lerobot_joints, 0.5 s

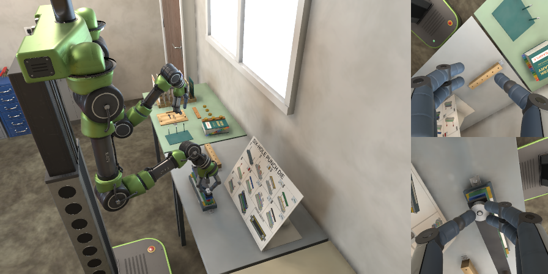R joints -18 -11 113 -21 -68 -147, 443 -144 935, 0 0 -100, -97 24 0, 13, tips 0 -14 142, 12 16 145, -12 16 146. L joints 1 2 134 -27 -103 -151, 445 278 1122, -1 0 -100, 72 70 0, 44, tips 0 31 145, 12 -30 147, -12 -30 146. Torso joints 758. Base. Camera 131 -1116 1935, 25 78 -57, 95 -32 -2
{"right_j1.pos": -17.7, "right_j2.pos": -11.0, "right_j3.pos": 112.9, "right_j4.pos": -21.3, "right_j5.pos": -67.9, "right_j6.pos": -146.6, "right_grip.pos": 10, "right_thumb_x.pos": 0.0, "right_thumb_y.pos": -13.9, "right_thumb_z.pos": 142.0, "right_index_x.pos": 11.5, "right_index_y.pos": 15.5, "right_index_z.pos": 145.4, "right_middle_x.pos": -11.5, "right_middle_y.pos": 16.5, "right_middle_z.pos": 146.1, "left_j1.pos": 1.3, "left_j2.pos": 1.7, "left_j3.pos": 134.2, "left_j4.pos": -26.8, "left_j5.pos": -103.1, "left_j6.pos": -151.2, "left_grip.pos": 35, "left_thumb_x.pos": 0.0, "left_thumb_y.pos": 30.9, "left_thumb_z.pos": 145.3, "left_index_x.pos": 11.5, "left_index_y.pos": -30.1, "left_index_z.pos": 146.8, "left_middle_x.pos": -11.5, "left_middle_y.pos": -29.6, "left_middle_z.pos": 146.3, "t1.pos": 758.3, "forward.pos": 0.0, "left.pos": 0.0, "turn_left.pos": 0.0}

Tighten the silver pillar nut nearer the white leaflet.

{"right_j1.pos": -14.0, "right_j2.pos": -12.1, "right_j3.pos": 113.4, "right_j4.pos": -8.0, "right_j5.pos": -62.5, "right_j6.pos": -167.6, "right_grip.pos": 32, "right_thumb_x.pos": 0.0, "right_thumb_y.pos": -31.2, "right_thumb_z.pos": 145.5, "right_index_x.pos": 11.5, "right_index_y.pos": 27.1, "right_index_z.pos": 146.3, "right_middle_x.pos": -11.5, "right_middle_y.pos": 28.2, "right_middle_z.pos": 146.3, "left_j1.pos": 1.3, "left_j2.pos": 1.8, "left_j3.pos": 134.3, "left_j4.pos": -26.8, "left_j5.pos": -103.2, "left_j6.pos": -151.2, "left_grip.pos": 35, "left_thumb_x.pos": 0.0, "left_thumb_y.pos": 31.5, "left_thumb_z.pos": 145.2, "left_index_x.pos": 11.5, "left_index_y.pos": -30.2, "left_index_z.pos": 146.7, "left_middle_x.pos": -11.5, "left_middle_y.pos": -29.2, "left_middle_z.pos": 146.2, "t1.pos": 758.0, "forward.pos": 0.2, "left.pos": 0.3, "turn_left.pos": 0.0}
